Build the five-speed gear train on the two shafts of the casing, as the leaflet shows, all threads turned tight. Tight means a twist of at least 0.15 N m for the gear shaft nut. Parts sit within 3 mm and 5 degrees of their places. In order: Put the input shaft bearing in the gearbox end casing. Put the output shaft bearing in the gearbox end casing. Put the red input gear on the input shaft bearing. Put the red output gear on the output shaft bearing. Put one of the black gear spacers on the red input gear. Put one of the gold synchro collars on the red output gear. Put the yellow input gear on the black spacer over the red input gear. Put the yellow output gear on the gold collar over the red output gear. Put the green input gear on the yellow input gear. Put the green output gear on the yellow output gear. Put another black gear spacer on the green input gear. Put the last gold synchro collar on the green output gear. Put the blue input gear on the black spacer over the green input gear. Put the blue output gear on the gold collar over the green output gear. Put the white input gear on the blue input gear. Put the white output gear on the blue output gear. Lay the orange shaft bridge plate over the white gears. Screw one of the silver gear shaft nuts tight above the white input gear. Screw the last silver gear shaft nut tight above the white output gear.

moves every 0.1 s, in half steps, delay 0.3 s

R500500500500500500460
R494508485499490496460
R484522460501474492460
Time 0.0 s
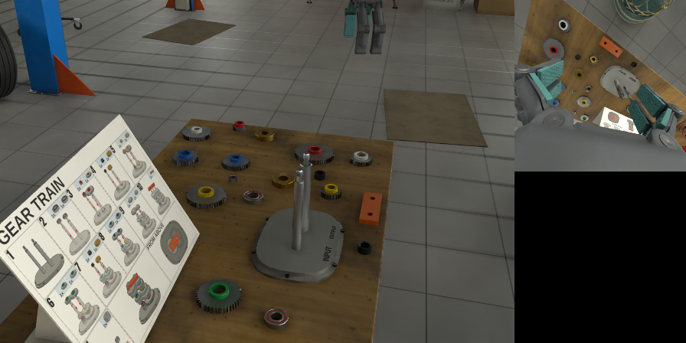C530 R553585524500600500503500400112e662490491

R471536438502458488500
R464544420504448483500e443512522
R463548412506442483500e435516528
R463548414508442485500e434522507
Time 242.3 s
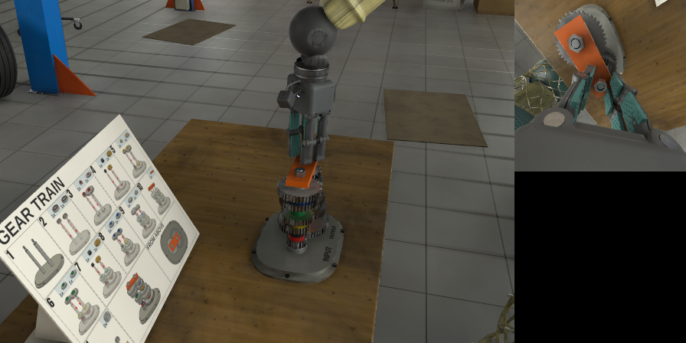C530 R523627489500600501449499586029e620498497

R501500502500400500500e478494596
R499500502500384500500
R500500500500384500500e471506615
R501498498500384500500
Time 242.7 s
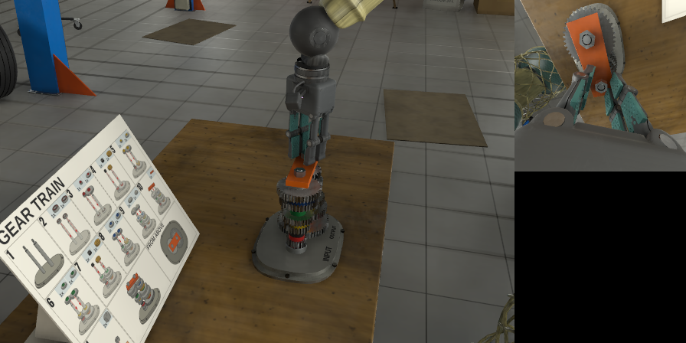C530 R524627489500600501425500566029e619497503

R500500500500382500500
R501500502500384500500e468528605
R500500500500384500500
R500500500500386500500e467540599
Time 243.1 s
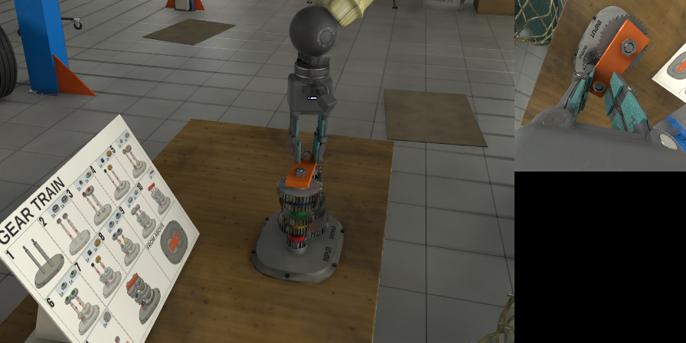C530 R524627489500600500401500485029e613498527

R499498498500384500500
R500500500500384500500e466548591
R500500500500384500500
R500500500500382500500e467556579
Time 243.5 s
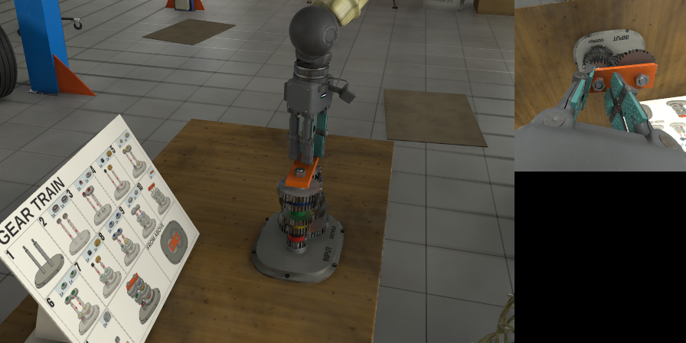C530 R524627489500600500448500414029e606505548

R500500500500384500500
R502500501500384500500e469558565
R502500499501384502500
R500502500500384500500e472558554
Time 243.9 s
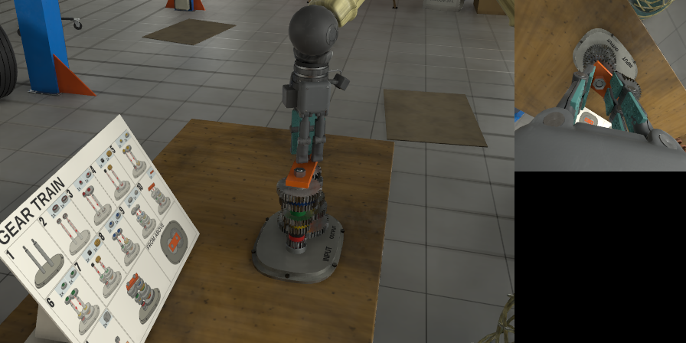C530 R524627489500600500532500405029e599516566

R500502500500386500500
R500500500500386500500e475556543
R502500499500388500500
R499500498500390500500e478550531
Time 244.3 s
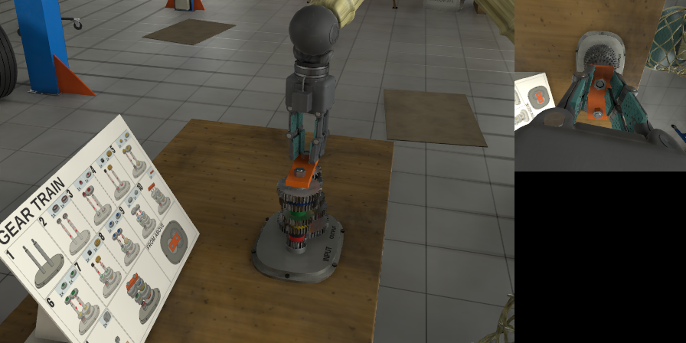C530 R524627489500600500593500464029e593528578

R499500498500390500500
R500500500500390500500e481548527
R500500500501396502500
R500502500500436500500
